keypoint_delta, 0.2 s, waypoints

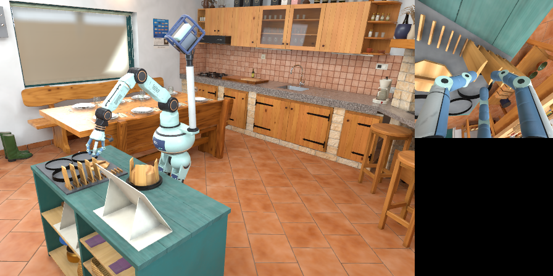R -673 712 1639, -23 94 -25, -65 -34 -68, 30, tips 0 -23 147, 20 11 147, -20 12 146. Base. Camera 897, 1 34 94, 100 -3 0

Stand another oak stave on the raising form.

R501501500501501503495497497t500500500i500500500m500500500 B500500500
